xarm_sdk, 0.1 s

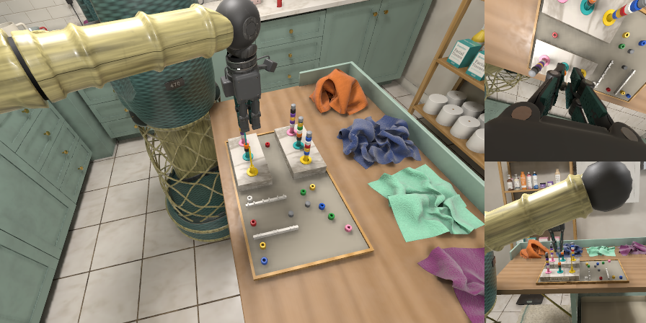R 484 120 987, 1 0 -100, 98 -18 1, 14. Camera 933 -65 1383, -63 21 -75, 43 90 -11
arm.set_servo_cartesian([484.1, 119.8, 987.2, 179.6, -0.2, 79.6])
arm.set_gripper_position(103)

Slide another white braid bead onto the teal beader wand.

arm.set_servo_cartesian([484.3, 119.5, 973.0, 179.6, -0.1, 79.6])
arm.set_gripper_position(0)
